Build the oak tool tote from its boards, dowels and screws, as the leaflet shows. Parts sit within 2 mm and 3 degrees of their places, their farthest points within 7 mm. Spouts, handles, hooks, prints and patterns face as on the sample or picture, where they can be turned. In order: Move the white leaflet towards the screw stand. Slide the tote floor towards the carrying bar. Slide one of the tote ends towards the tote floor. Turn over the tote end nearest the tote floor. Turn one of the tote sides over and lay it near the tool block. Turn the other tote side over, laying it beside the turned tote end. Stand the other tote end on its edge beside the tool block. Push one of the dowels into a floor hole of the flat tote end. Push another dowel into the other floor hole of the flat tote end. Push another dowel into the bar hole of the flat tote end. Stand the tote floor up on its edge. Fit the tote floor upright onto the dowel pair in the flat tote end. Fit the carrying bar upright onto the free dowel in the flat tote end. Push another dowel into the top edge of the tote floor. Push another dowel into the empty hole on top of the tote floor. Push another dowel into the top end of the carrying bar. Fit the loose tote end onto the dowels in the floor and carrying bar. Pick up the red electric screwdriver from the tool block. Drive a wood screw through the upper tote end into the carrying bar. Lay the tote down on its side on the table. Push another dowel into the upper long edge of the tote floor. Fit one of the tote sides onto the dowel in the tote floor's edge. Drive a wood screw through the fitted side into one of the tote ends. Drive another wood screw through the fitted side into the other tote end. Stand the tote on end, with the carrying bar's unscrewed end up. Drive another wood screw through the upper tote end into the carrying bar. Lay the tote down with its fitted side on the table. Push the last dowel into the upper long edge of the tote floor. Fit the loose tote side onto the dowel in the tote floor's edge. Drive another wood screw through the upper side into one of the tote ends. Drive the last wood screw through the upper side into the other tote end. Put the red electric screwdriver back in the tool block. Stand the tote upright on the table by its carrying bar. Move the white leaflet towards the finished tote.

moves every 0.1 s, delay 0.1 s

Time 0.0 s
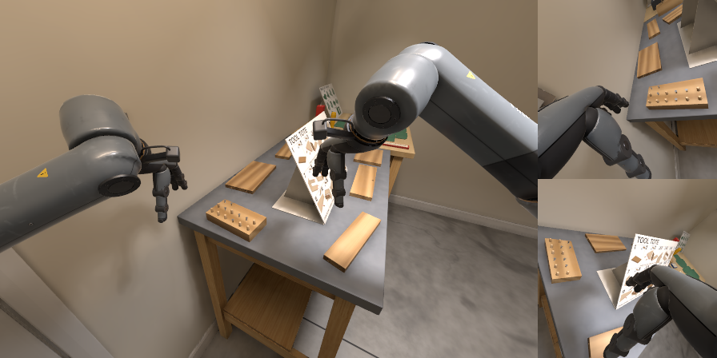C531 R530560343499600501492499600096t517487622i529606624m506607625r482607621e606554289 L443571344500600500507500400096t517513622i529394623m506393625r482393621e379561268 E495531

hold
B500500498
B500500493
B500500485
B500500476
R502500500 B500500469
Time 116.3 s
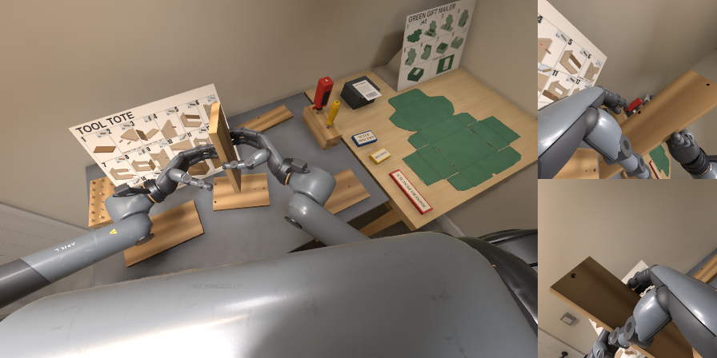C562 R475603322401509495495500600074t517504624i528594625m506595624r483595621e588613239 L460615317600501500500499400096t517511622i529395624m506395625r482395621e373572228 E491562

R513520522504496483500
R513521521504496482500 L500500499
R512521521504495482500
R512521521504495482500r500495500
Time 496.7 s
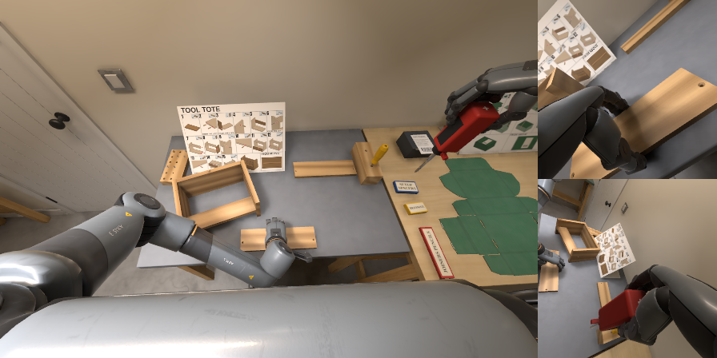C558 R599573327503600502424501565036t510520623i526572624m506573624r486543557e623573238 L508692302501600500504500400076t517499623i528406624m506406624r483406621e430601287 E498558

Lt501476500i499513501m500503500r500502500
Lt502462496i498521500m500507500r500504500
Lt502458494i498524499m500510500r500506501
Lm500511500
Lt503460494
Lr500506500
Lt504460494
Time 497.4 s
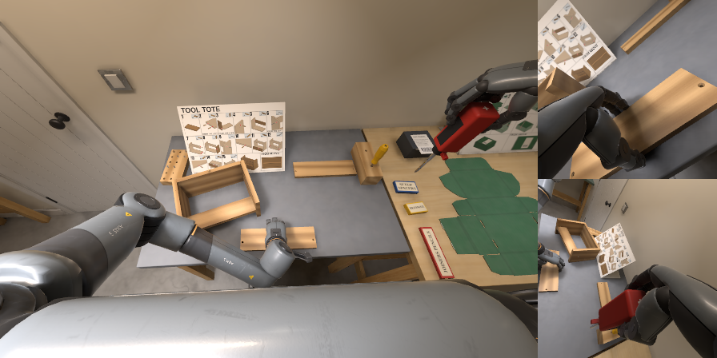C558 R599573327503600502424501565036t510520623i526572624m506573624r486543557e623573238 L508692302501600499504499400074t516496624i528407625m506406625r483406621e430601287 E498558

hold
L500498499
L500494499
L500486500
L499479500
L499475500e493490507
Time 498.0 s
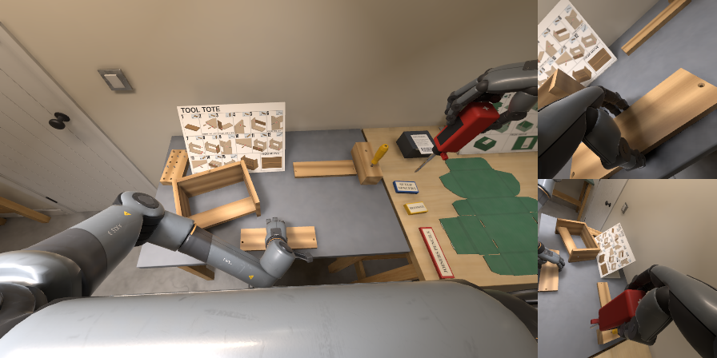C558 R599573327503600502424501565036t510520623i526572624m506573624r486543557e623573238 L508690302501600500504500400074t516497624i528407625m506406625r483406621e429601288 E498558

L500475499e495490508
L500481500e496493506
L500491499e498497502
L500497499e500499500
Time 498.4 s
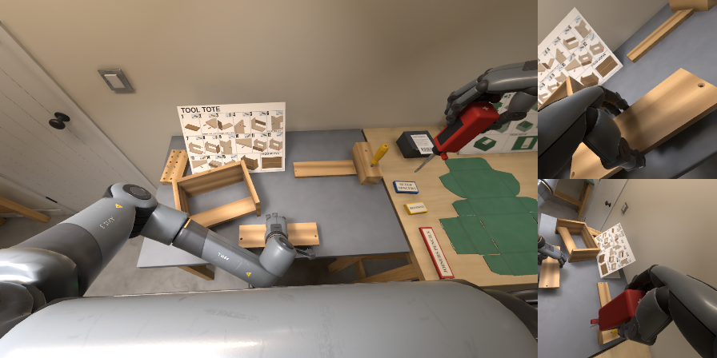C558 R599573327503600502424501565036t510520623i526572624m506573624r486543557e623573238 L508680302501600500504500400074t516497624i528407625m506406625r483406621e426597291 E498558

hold
hold
L499484500
L498467501t505460493e490488507
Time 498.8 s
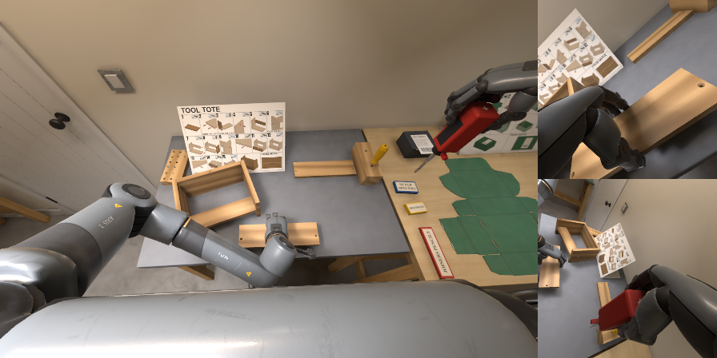C558 R599574327503600502424501565036t510520623i526572624m506573624r486543557e623573238 L508680302501600500504500400074t516497624i528407625m506406625r483406621e426597291 E498558

L495454504500499499500e486481511
L490450507500498499500e483479510
L479458516500497500500e475477506
L467471525500495501500e468475502
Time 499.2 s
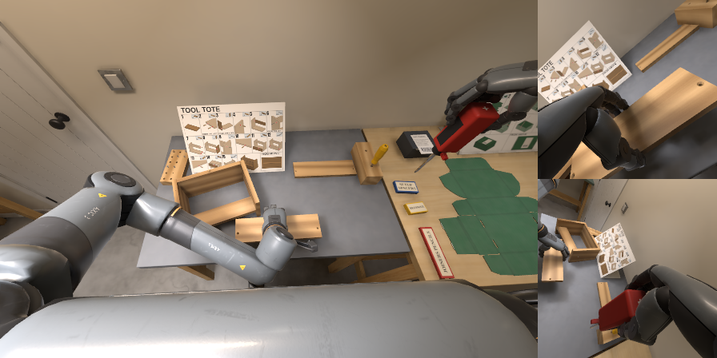C558 R599574327503600502424501565036t510520623i526572624m506573624r486543557e623573238 L506662303502600500505500400074t517496623i528406625m506406625r483406621e420590294 E498558

L459485531500494501500e465476497
L456494533500494500500t503461494r500506501e466477493
L454499535500493500500e468478490
L454499535500493500500e471479489
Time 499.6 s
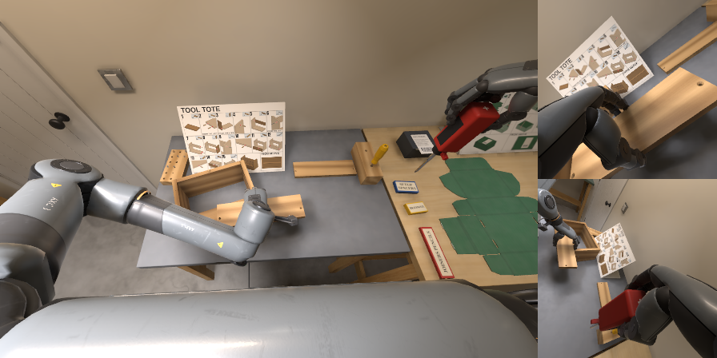C558 R599573327503600502424501565036t510520623i526572624m506573624r486543557e623573238 L490655316501600500513500401074t517496623i528406625m506406625r483406621e406580293 E498558

L455499534500494501500t503462495r500505500e475480489
L456498534501494501500e478481489
L455498534501493501500e481483489
L455499534500493500500e484484490
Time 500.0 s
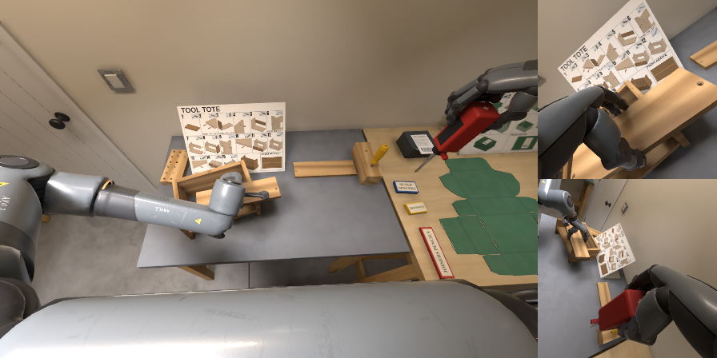C558 R599573327503600502424501565036t510520623i526572624m506573624r486543557e623573238 L471655331500600500522500402074t517497624i528407625m506406625r483406621e395571288 E498558

L455499534500493500500t503460494r500506500e486485491
L457498532501494500500e490487493
Rt508542485 L465498526501495500500
L474498520501496500500
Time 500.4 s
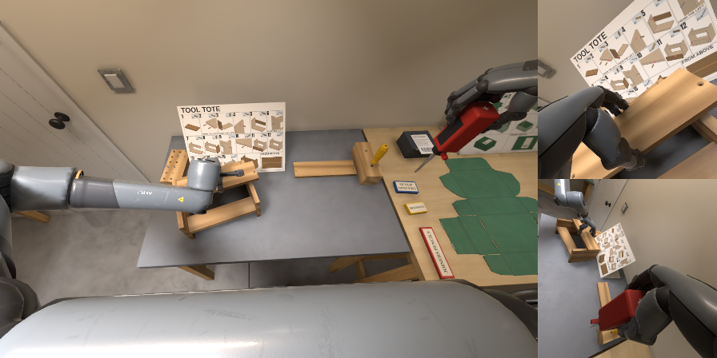C558 R599573327503600502424501565036t510520623i526572624m506573624r486543557e623573238 L453655345500600500531500405074t517497624i528407625m506406625r483406621e389565284 E498558

L486499510500498501500
L495499503500499501500
hold
hold
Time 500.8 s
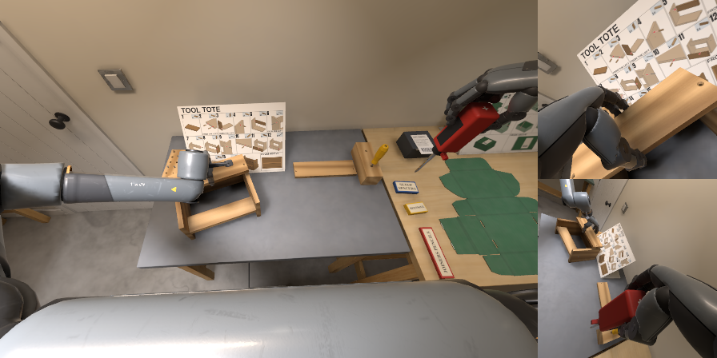C558 R599574327503600502424501565036t509520622i526572624m506573624r486543557e623573238 L445655351500600500535500406074t517497624i528407625m506406625r483406621e388564284 E498558

hold
hold
L500502499500501500500
L500506500499503499500
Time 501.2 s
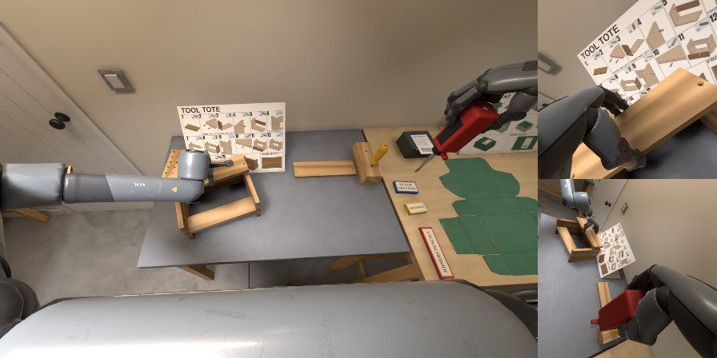C558 R599574327503600502424501565036t509520622i526572624m506573624r486543557e623573238 L446655351500600500535500406074t517497624i528407625m506406625r483406621e388564284 E498558

L499507500
L499506500
L500505499
L500504499
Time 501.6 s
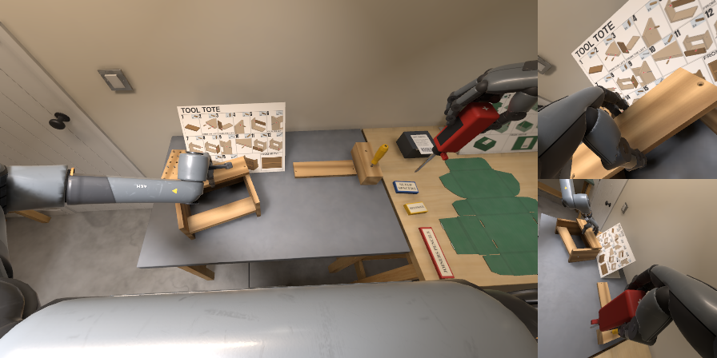C558 R599574327503600502424501565036t509520622i526572624m506573624r486543557e623573238 L446659352500600499533499405074t517497623i528407625m506406625r483406621e388565284 E498558

L501503499
L501502499500500500500t502460494
hold
hold
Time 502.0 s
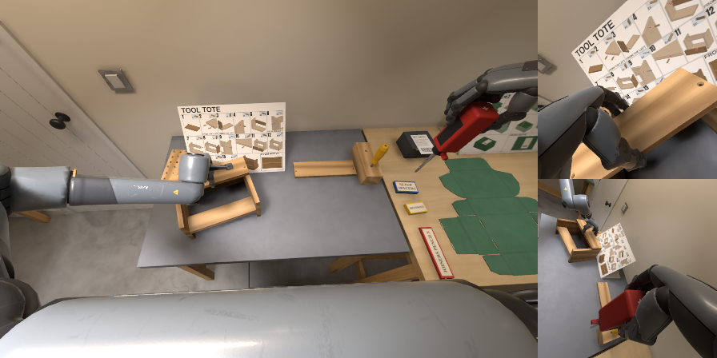C558 R599574327503600502424501565036t509520622i526572624m506573624r486543557e623573238 L446659352500600500533500406074t517497623i528407625m506406625r483406621e388566284 E498558

L500505499t503458493i498526499m500511499r500507501
L500508499
L500510499
L500511499
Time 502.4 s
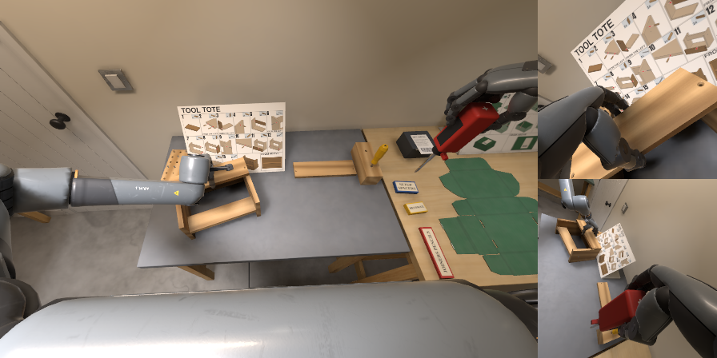C558 R599574327503600502424501565036t509520622i526572624m506573624r486543557e623573239 L445660352500600500533500406074t516497623i528407625m506406624r483406621e388567284 E498558

L500511499
Li498525499r500506500
hold
hold
Rt510542485 L500505499
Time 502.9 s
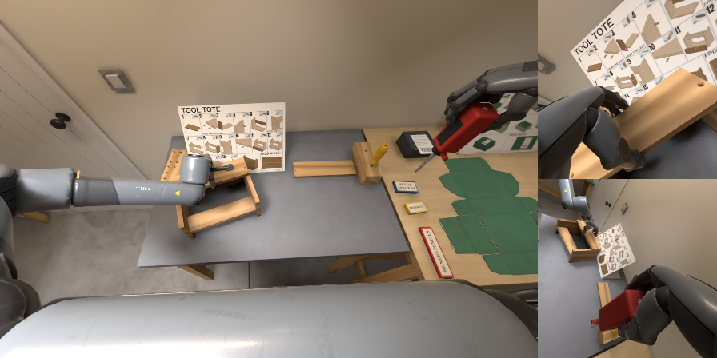C558 R599574327503600502424501565036t509520622i526572624m506573624r486543557e623573239 L445661353500600500533500406074t516497623i528407624m506406624r483406621e389567285 E498558

L500500499t503459494i498524500m500510500
L500500499e499495501
hold
Lt503458493i498525499m500511500
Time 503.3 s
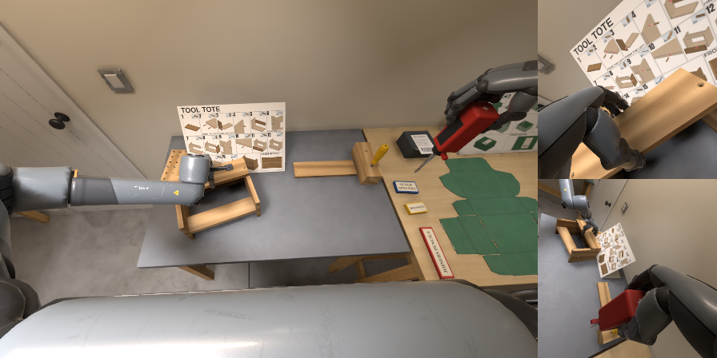C558 R599573327503600502424501565036t510520623i526572624m506573624r486543557e623573238 L446660351500600499533499406074t516497623i528407625m506406624r483406621e389566284 E498558

Lt504457493i498526499
L500499500500500500500
hold
hold
